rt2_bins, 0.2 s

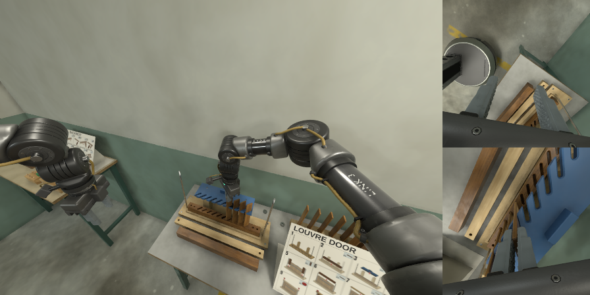R 570 -89 251, 0 0 -100, 95 31 0, 6. L 460 351 384, 0 0 -100, 100 -9 0, 52. Base. Camera 138 -9 835, 82 -9 -56, -11 -99 0

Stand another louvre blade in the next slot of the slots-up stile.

0 128 125 123 128 128 128 255 128 128 128 128 128 128 135 128 128 128
